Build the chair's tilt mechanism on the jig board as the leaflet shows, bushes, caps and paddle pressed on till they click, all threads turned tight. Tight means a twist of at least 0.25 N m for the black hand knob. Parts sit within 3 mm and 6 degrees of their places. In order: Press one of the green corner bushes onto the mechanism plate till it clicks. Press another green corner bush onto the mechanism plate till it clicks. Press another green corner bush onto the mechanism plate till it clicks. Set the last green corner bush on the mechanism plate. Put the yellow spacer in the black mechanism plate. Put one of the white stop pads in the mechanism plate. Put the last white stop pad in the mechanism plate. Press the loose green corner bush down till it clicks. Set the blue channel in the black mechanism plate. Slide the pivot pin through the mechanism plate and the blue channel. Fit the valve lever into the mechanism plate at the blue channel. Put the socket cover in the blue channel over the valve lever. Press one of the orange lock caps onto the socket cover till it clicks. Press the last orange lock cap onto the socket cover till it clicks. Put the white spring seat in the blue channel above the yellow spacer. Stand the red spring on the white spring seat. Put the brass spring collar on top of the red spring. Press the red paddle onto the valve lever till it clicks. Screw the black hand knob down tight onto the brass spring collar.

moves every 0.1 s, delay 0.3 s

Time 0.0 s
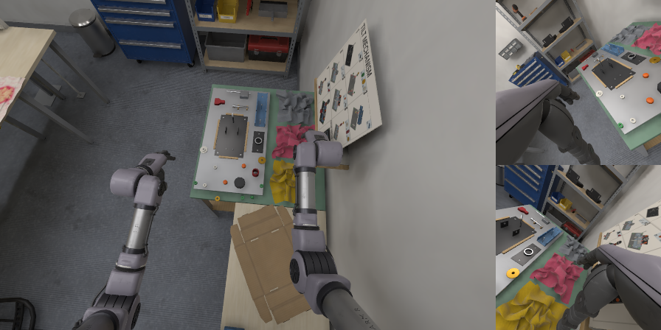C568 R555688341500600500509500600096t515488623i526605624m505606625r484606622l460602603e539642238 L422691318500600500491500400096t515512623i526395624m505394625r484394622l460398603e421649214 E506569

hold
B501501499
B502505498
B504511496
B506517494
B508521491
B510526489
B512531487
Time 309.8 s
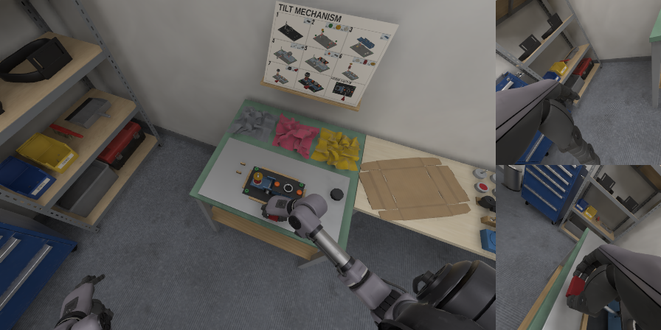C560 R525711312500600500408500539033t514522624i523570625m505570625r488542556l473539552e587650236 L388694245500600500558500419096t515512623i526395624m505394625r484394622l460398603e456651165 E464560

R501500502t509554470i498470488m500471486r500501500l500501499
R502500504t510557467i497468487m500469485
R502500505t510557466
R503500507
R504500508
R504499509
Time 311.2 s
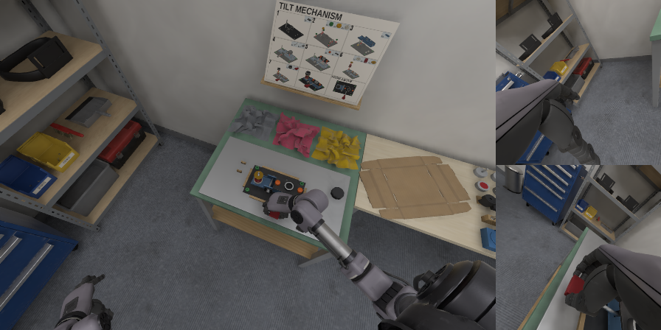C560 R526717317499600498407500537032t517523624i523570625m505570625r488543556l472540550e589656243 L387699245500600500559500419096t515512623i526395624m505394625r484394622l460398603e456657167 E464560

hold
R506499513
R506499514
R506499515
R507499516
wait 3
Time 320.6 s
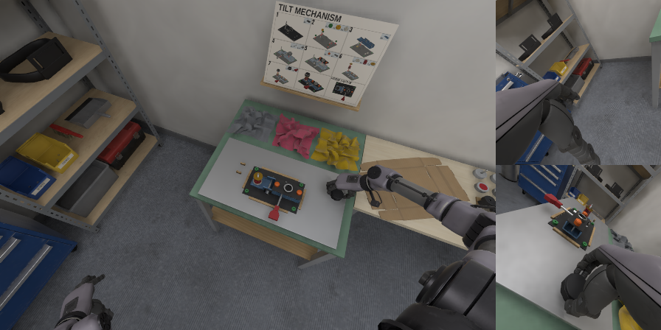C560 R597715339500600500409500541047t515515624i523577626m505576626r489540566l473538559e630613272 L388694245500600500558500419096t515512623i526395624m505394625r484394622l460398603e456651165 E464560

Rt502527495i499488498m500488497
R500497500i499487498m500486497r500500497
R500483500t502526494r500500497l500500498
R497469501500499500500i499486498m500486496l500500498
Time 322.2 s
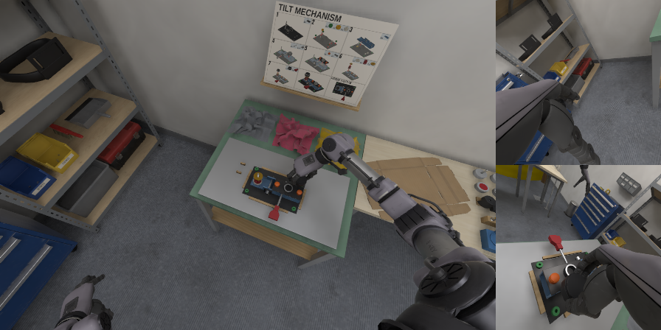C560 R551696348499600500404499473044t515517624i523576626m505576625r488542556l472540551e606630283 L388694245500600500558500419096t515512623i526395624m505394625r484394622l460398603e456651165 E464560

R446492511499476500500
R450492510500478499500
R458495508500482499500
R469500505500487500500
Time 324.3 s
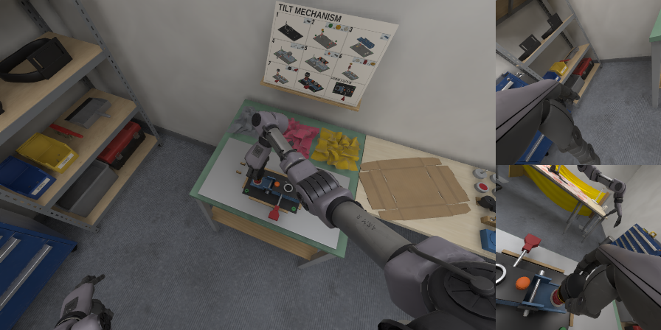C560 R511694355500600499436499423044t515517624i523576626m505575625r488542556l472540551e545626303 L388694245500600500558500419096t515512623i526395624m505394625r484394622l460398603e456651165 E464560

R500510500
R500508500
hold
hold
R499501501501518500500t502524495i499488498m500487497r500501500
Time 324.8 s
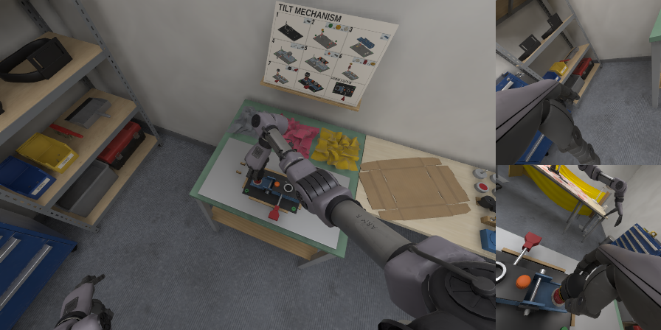C560 R511697355500600499436499423044t515516624i523576626m505575625r488542556l472540551e544625304 L388694245500600500558500419096t515512623i526395624m505394625r484394622l460398603e456651165 E464560

R499501500501536499500t501521496i499489498m500489497
R500501499501545500500t499518497i499491499m500490498
R499501500501551501500t500517497m500491497
R499501500501556501500t500516498i500492499m500491498
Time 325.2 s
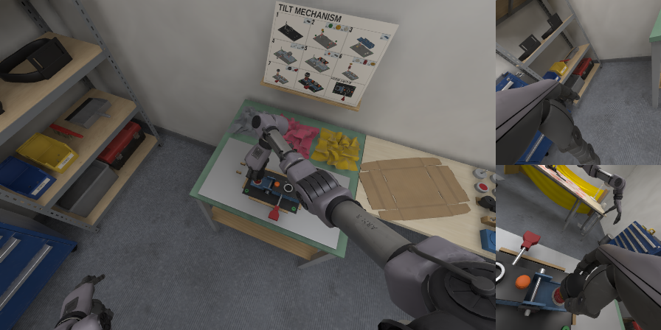C560 R511697355500600499429500429044t517517624i523576626m505576625r488543556l472540551e547628302 L388694245500600500558500419096t515512623i526395624m505394625r484394622l460398603e456651165 E464560

R499501500500557501500t500515498i500493499m500492498
R499501501500557501500
R500501501501556500500i500494499
R500501501501558500500m500493498
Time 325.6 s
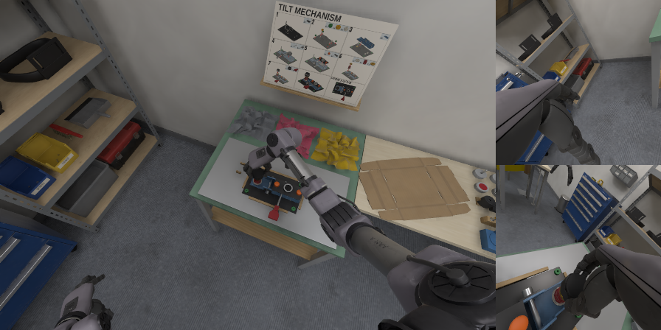C560 R510697355501600500400501495045t515516625i523576626m505576625r488543556l472540551e564642285 L388694245500600500558500419096t515512623i526395624m505394625r484394622l460398603e456651165 E464560

R500501501501557500500t502515498
R500501501501556500500
R500501500501557499500
R500501500501557499500
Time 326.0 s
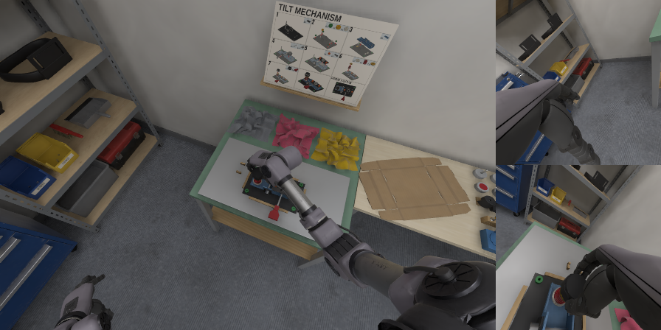C560 R510697356500600499430501572045t514515625i523576625m505575625r488543556l472540551e563650267 L388694245500600500558500419096t515512623i526395624m505394625r484394622l460398603e456651165 E464560

R500501500501557499500
R500501500500557500500
R500501500500556500500
R500501500500556499500
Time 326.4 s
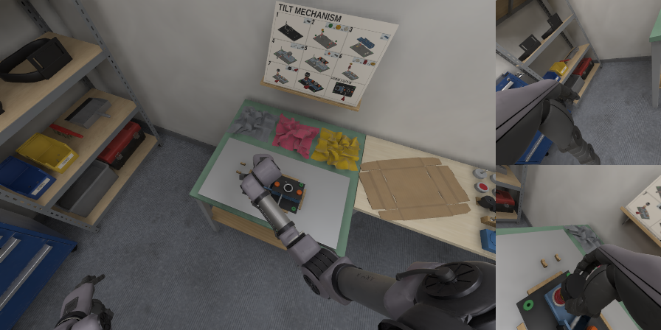C560 R510697356500600499506501600045t514515625i523576625m505575625r488543556l472540551e547651259 L388694245500600500558500419096t515512623i526395624m505394625r484394622l460398603e456651165 E464560

R500501500500557499500
R500501500500557499500
R500501500500557499500
R500500499500546499500
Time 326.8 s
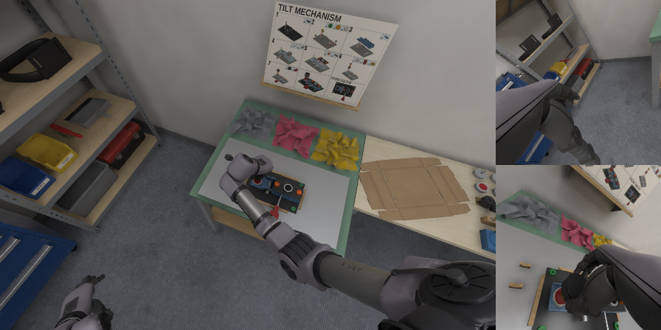C560 R511697356499600500578501563045t514516624i523576625m505576625r488543556l472540551e532643269 L388694245500600500558500419096t515512623i526395624m505394625r484394622l460398603e456651165 E464560

R500500499499525500500t505513498
R500500499499507500500
hold
hold
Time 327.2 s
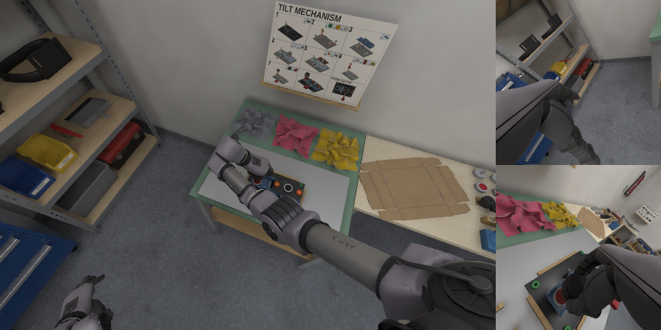C560 R511697356500600501599500490045t513516624i523576625m505577625r488543556l472540551e521627289 L388694245500600500558500419096t515512623i526395624m505394625r484394622l460398603e456651165 E464560

R499501501t501507499i500496499m500495499
Rt500501500i500499500m500499500
R499501501500499500500t500499500i500501500m500501500
R499501501500495501500t500499500
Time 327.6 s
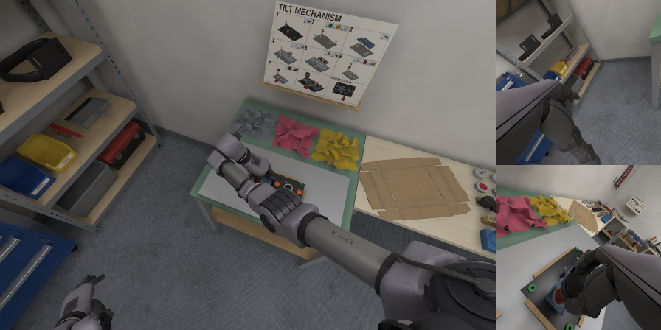C560 R511697356500600500599500484045t516516624i523577625m505576625r488543556l472540551e520625291 L388694245500600500558500419096t515512623i526395624m505394625r484394622l460398603e456651165 E464560

R499502500500477501500t500499500i500501500m500501500
R499501500501457500500t500498500
R500501498501448500500t500495500i500504500m500504500
R500500498500444500500t500493500i501507500m500508500r500498504l500498504
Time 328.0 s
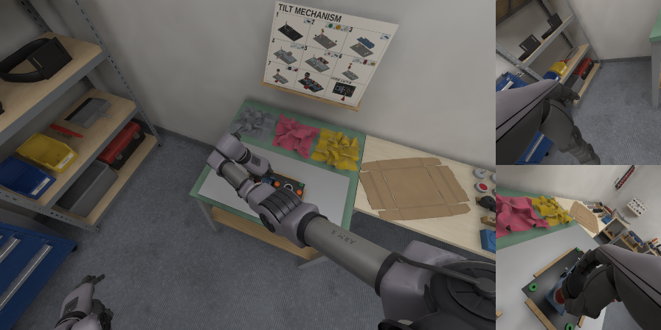C560 R511697356500600500599500487048t515515624i523579625m505578625r488543556l472540551e521625290 L388694245500600500558500419096t515512623i526395624m505394625r484394622l460398603e456651165 E464560

R500500500501444500500m500508500r500497506l501497505
R500500500501445500500t500497500i500503500m500504500r500497507l501498506
R501500499501444500500m500499500r500499506l500499505
R501500499501443500500m500498500
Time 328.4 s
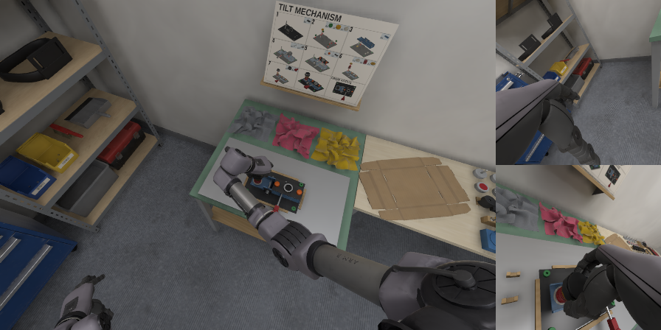C560 R510698356499600499583501556056t515511624i524582626m505583625r488543557l472540551e530642271 L388694245500600500558500419096t515512623i526395624m505394625r484394622l460398603e456651165 E464560

R501500499501443501500l500500502
R500499500500444501500r500500501l500500501
R500499500500443501500r500500501l500500501
R500499500500444501500
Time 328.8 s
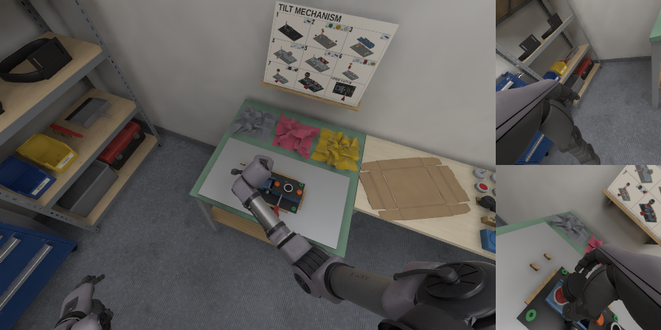C560 R510698355501600499514501599062t515508624i524585625m505586625r489540565l473537558e545650259 L388694245500600500558500419096t515512623i526395624m505394625r484394622l460398603e456651165 E464560

R500500500500443501500
R501499500499443501500
R501499501499444501500
R501499501499445501500
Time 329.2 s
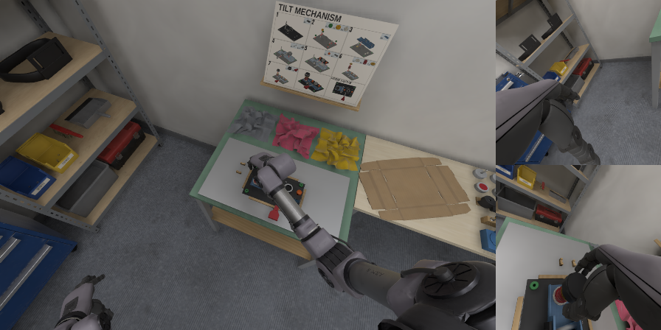C560 R510698355501600500437501577062t515508624i524585625m505585625r489540566l473537559e561651265 L388694245500600500558500419096t515512623i526395624m505394625r484394622l460398603e456651165 E464560

R501499500498445501500
R501499501498445500500
R500498501499447500500
R499498501499451500500
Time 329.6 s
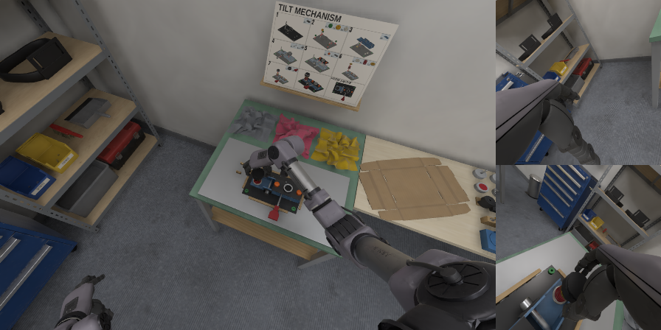C560 R511698355501600501400501504062t515508624i524585625m505585625r489540566l473537559e565644283 L388694245500600500558500419096t515512623i526395624m505394625r484394622l460398603e456651165 E464560

R500498499498465500500
R500498498498484500500
hold
R501500499
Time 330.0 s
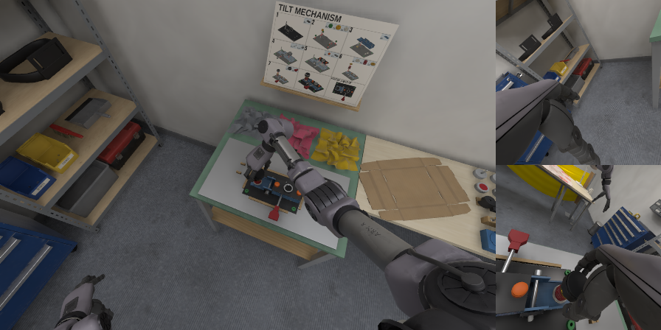C560 R511698356500600501426501432062t515508624i524585625m505585625r489540566l473537559e548629300 L388694245500600500558500419096t515512623i526395624m505394625r484394622l460398603e456651165 E464560

Rt500501500
Rt500504500i500496500m500496500
R500500500500501500500t500505500i500495500m500495500
Rt500505500m500495500
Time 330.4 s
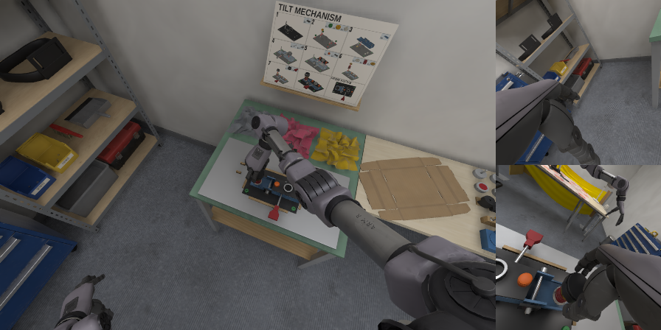C560 R511698355500600500437500423062t515508624i524585625m505585625r489540566l473537559e544625304 L388694245500600500558500419096t515512623i526395624m505394625r484394622l460398603e456651165 E464560

R500500500500501500500t500505500i500495500m500495500
R500500500500502500500t500504500i500495500m500495500
Rt500504500i500495500m500495500
R500501500500513500500t500499500i500499500m500495500
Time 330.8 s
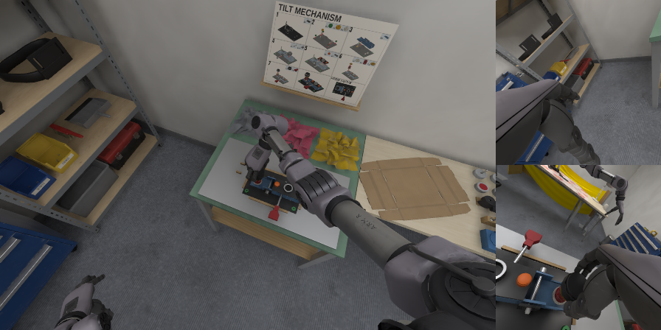C560 R511698355500600500436500423053t515512624i524581625m505581625r489540566l473537559e544625304 L388694245500600500558500419096t515512623i526395624m505394625r484394622l460398603e456651165 E464560

R500501500500532499500t500502500i500499500m500499500
R501500499501546500500t500508499i500496499m500498499r500500498l500500499
R500500499501553500500t500513498i499493499m500495498r500500497l500500497
R499500500500555501500m500493498
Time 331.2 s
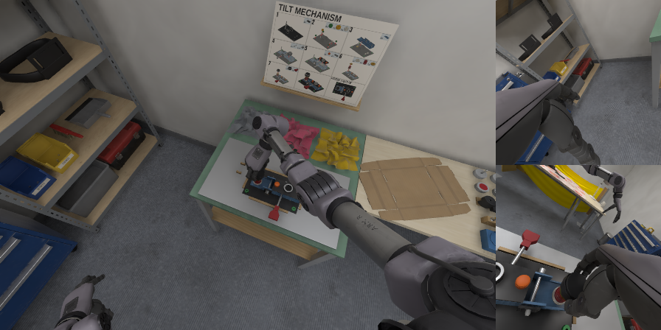C560 R511698356500600500430500429047t515514624i523578626m505576626r489540566l473537559e547628302 L388693245500600500558500419096t515512623i526395624m505394625r484394622l460398603e456651165 E464560

R499500501500556501500t502512498i499492499m500492498r500500497
R499500500501556501500r500500497l500500498
R499500500501556500500l500500498
R499500501501557500500r500500497l500500498
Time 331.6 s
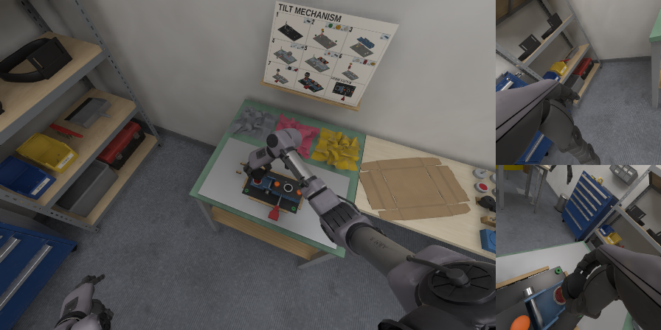C560 R511698355501600500400501496045t514516624i523577625m505576625r489540563l473537557e564642285 L388694245500600500558500419096t515512623i526395624m505394625r484394622l460398603e456651165 E464560

R499500501501557500500l500500498
R500500500501556499500
R500500500501555499500r500501498l500501498
R499500500501555499500
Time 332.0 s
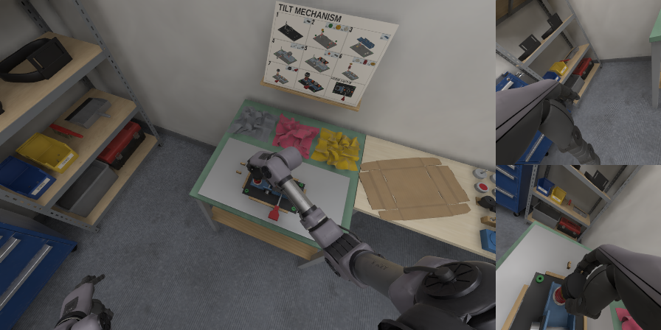C560 R510698355500600499430501572045t515516624i523576625m505576625r489540560l473537555e563650267 L388694245500600500558500419096t515512623i526395624m505394625r484394622l460398603e456651165 E464560

R499500501500557499500
R499500501500557499500r500501498l500501499
R500500500500557499500
R500500500500557499500
